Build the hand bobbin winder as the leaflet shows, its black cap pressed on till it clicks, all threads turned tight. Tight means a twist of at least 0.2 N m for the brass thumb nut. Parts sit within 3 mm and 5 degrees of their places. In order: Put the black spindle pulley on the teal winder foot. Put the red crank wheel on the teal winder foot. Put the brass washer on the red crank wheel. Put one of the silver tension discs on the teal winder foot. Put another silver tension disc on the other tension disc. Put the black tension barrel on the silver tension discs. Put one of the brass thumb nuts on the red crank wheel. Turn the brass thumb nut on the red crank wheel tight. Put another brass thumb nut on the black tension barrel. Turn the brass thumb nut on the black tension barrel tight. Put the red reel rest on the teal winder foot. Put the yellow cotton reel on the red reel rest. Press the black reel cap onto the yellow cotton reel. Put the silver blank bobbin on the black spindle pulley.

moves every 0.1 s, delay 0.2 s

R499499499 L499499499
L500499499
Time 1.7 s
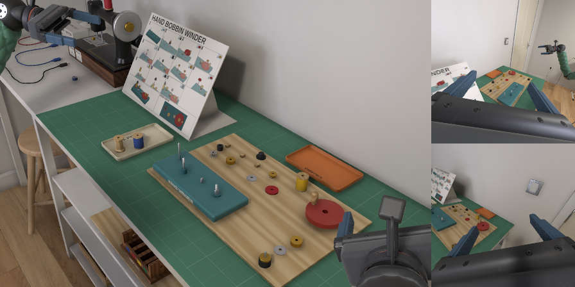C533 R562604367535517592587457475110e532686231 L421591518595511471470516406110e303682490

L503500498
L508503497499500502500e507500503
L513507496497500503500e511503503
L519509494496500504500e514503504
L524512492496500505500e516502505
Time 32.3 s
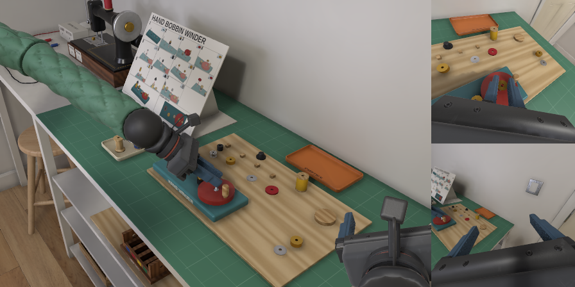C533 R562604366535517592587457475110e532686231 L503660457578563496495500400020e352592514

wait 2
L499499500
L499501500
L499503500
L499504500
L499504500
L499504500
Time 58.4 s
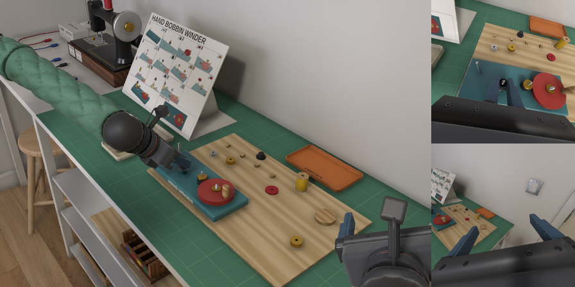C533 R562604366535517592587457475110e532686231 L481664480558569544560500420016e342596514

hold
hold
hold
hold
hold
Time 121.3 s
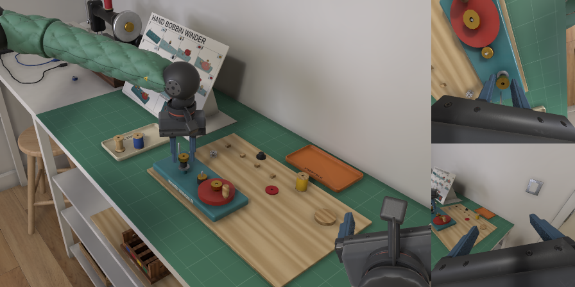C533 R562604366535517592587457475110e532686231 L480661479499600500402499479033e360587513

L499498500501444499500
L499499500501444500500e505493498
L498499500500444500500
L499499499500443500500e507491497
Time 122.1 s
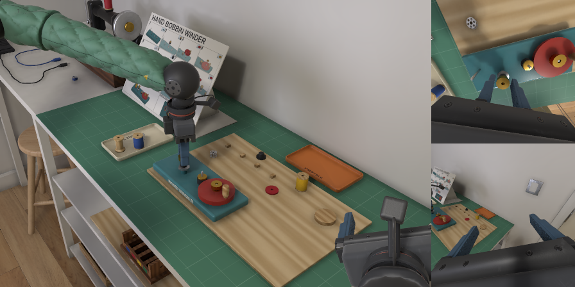C533 R562604366535517592587457475110e532686230 L480661479500600500529500404033e360579511

L499498500501442500500
L499499500501443500500e507492497
L499498500500444500500e507489496
L499499500500444500500
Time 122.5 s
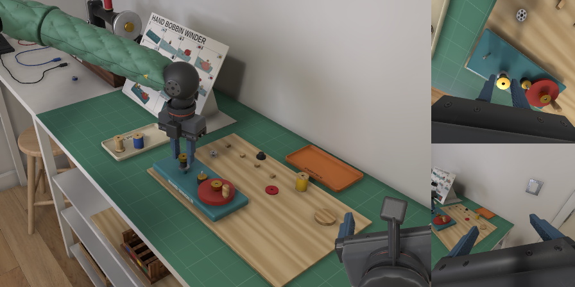C533 R562604366535517592587457475110e532686230 L480661479500600500590500457033e361575509

L499498500500442500500e508489495
L498499500500444500500
L498498500500449500500
L498499500500460500481e508491496
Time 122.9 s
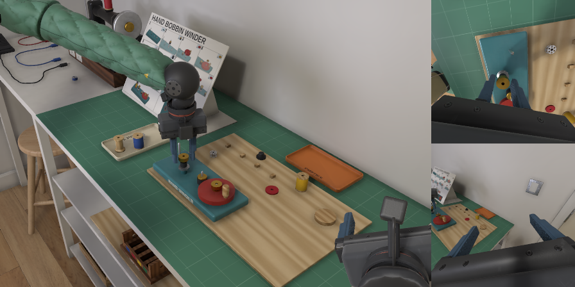C533 R562604366535517592587457475110e532686231 L480661479500600500593500537033e362570507

L499499500500491500500
L499498500500524500500
L499498500500545500500
L499498500500555499500e501516506
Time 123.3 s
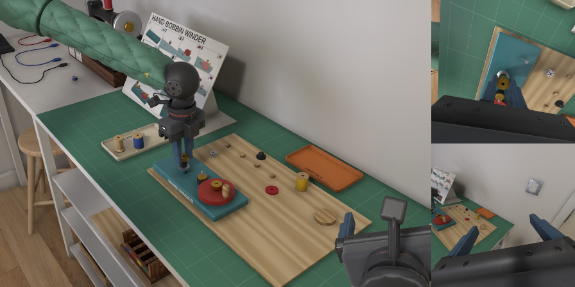C533 R562604366535517592587457475110e532686231 L480661479500600500574500567025e363566506

L499498499500556499500
L499498499500556500500e502514505
L499498499500556500500
L499498499500557500500e503513504
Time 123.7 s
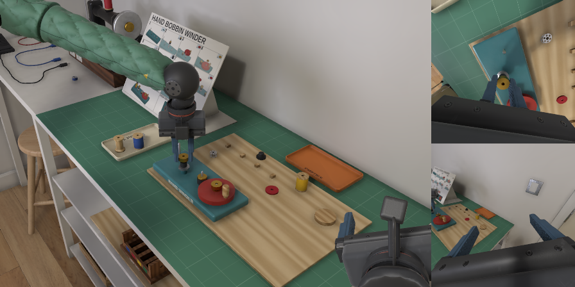C533 R562604366535517592587457475110e532686230 L480661479500600500600500495024e361571508

L499498499499557500500
L498498499499556500500e502513504
L498498500500557500500
L498498500500556500500e503511503
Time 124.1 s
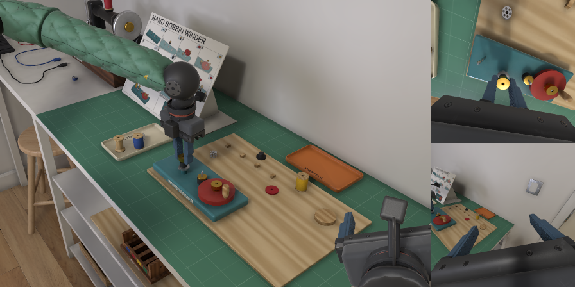C533 R562604366535517592587457475110e532686230 L480661479500600500563500423024e361576510

L498498500499557500500
L498498500499557500500e503511503
L498498500500558500500
L498498500500557500500e505510502
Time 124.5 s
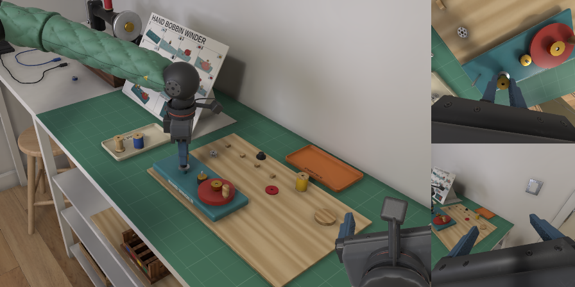C533 R562604366535517592587457475110e532686230 L480661479500600500487500401024e360581511

L498498500500556500500
L498498500500557500500e504510502
L498498500500557500500
L498498500500556500500e504509502
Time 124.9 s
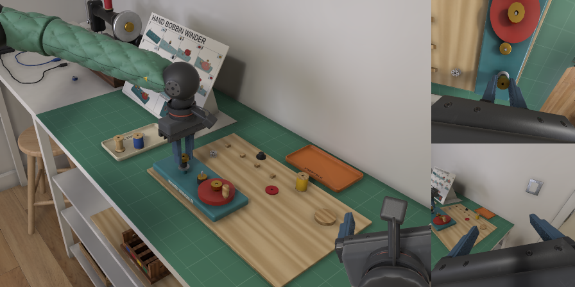C533 R562604366535517592587457475110e532686230 L480661479500600500418500443024e360584512

L498498500500557500500
L499498500500558500500e506507501
L499498500500558500500
L499498500500557500500
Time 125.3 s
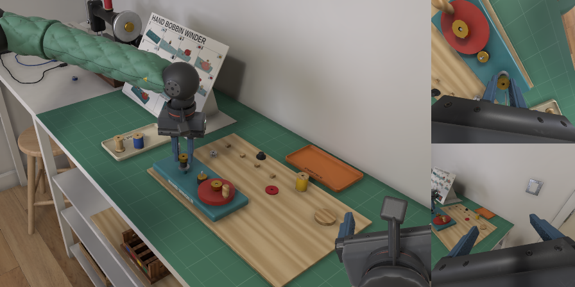C533 R562604366535517592587457475110e532686230 L480661479500600500402500522024e359588513

L499498501500557500500e505508501
L499498500500556500500
L499498500500551500500
L499498500500544500500e504506501
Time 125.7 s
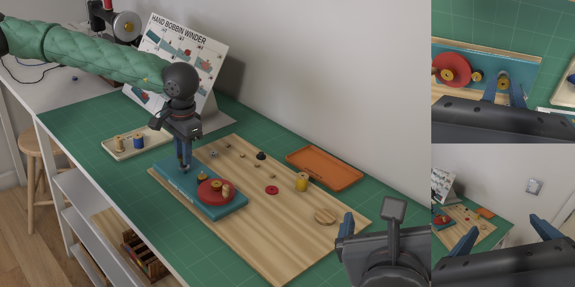C533 R562604366535517592587457475110e532686231 L480661479500600500450500587024e359591514

L499498500500526500500
hold
hold
hold
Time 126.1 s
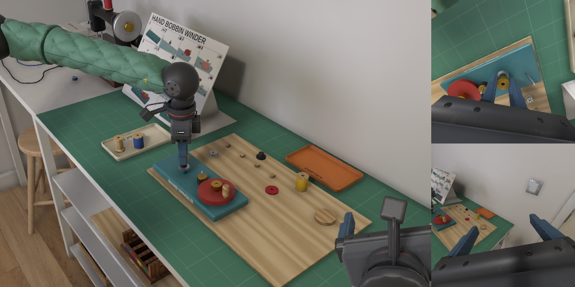C533 R562604366535517592587457475110e532686230 L480661479500600500499500600024e359593514

L499498500500483500510
L499498500500465500509e505497499
L499498500500452500500
L499498500500447500500e505495499
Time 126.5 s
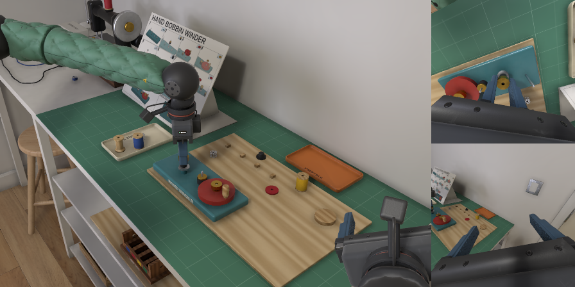C533 R562604366535517592587457475110e532686230 L480661479500600500483500599024e359593514

L498499500500444500500
L498499500500443500500e504495499
L498499500499444500500
L499498500500443500500e506493498
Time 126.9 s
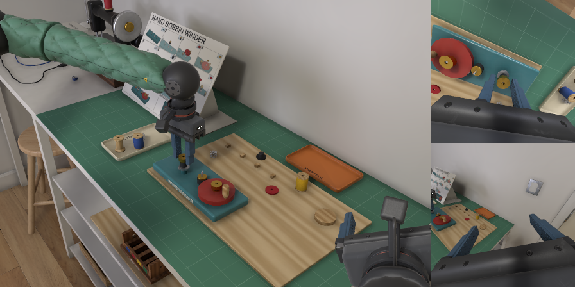C533 R562604366535517592587457475110e532686230 L480661479500600500419499558033e359590513

L499499500500443500500
L499498500500443500500e505493498
L498499500500443500500
L499499500500444500500
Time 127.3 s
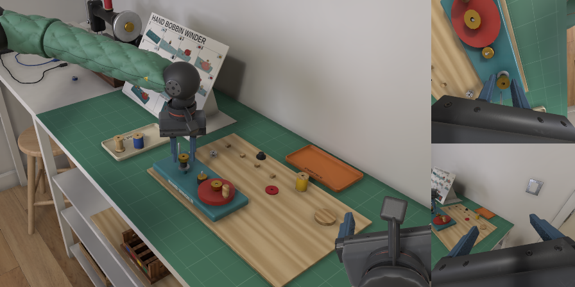C533 R562604366535517592587457475110e532686230 L480661479500600500402499479033e360587513

L499498500500442499500e505493498
L499498500501444500500
L498498499501444500500
L499499499500443500500e505494498
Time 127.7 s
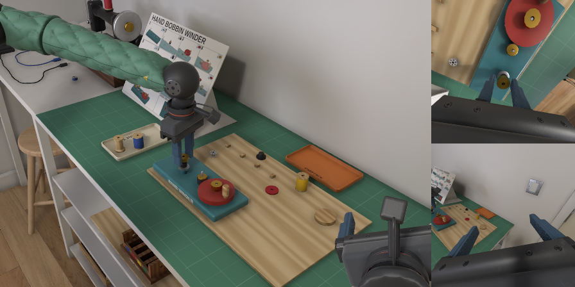C533 R562604367535517592587457475110e532686230 L480661479500600500449500414033e360584512

L499499500500442500500
L499499500500444500500e506491497
L499499500500443500500
L499498500500443500500e506491497
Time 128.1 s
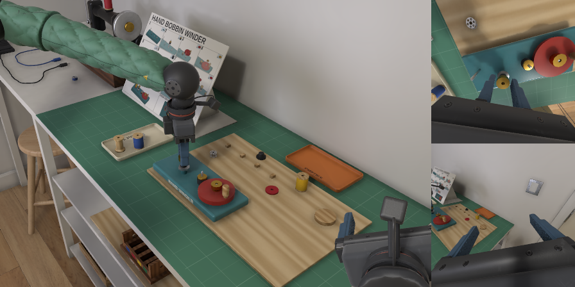C533 R562604366535517592587457475110e532686230 L480661479500600500529500404033e360580511

L498498500500444500500
L498498501501444500500e506489496
L499499500501443500500
L499499500500442500500
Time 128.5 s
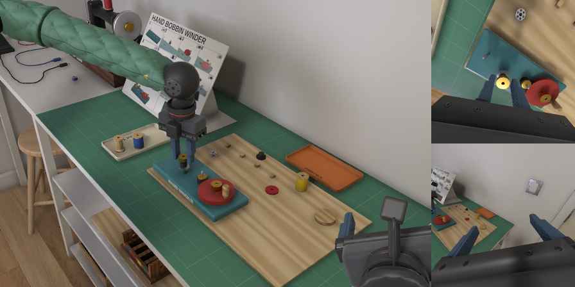C533 R562604366535517592587457475110e532686230 L480661479500600500590500456033e361576510

L499499500500444500500e507490496
L498498500500445500500
L499498499500449500500
L498499500500460500481e508491496
